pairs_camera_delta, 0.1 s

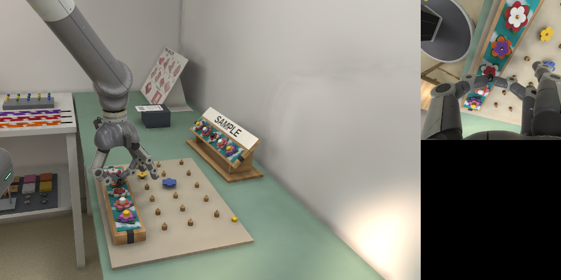R -250 109 1008, -4 92 40, 74 -24 63, 7, tips 0 -17 158, 30 95 176, 0 13 160, -30 96 176. Base. Camera 585, 7 -92 -38

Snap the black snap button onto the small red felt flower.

position x=+0 y=+1 z=+1 grip=-7 thumb thumb_x=+0 thumb_y=+5 thumb_z=-2 index index_x=+0 index_y=+0 index_z=+0 middle middle_x=+0 middle_y=-8 middle_z=-4 ring ring_x=+0 ring_y=+0 ring_z=+0 | base forward=+0 left=+0 turn_left=+0.0
